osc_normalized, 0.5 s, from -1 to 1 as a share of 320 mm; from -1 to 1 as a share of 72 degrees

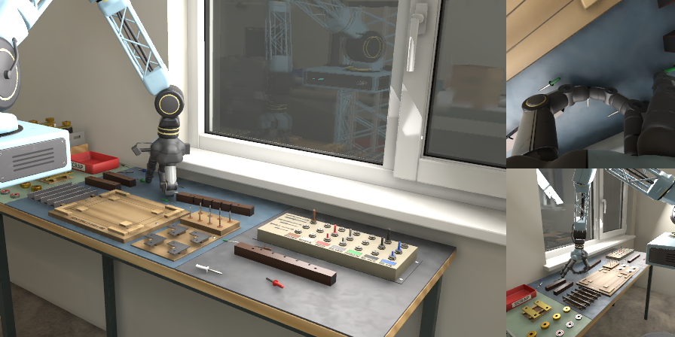R 643 77 6, 1 9 -100, 57 82 8, 0, tips 0 -13 157, 30 112 167, 0 6 159, -30 111 168. Camera -450 -945 509, 80 53 -27, 55 -83 2

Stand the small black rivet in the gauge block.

[0.001, 0.001, 0.039, 0.000, 0.000, 0.000, 1.00, 0.000, 0.000, 0.000, 0.000, -0.028, 0.017, 0.000, 0.000, 0.000, 0.000, -0.028, 0.017]
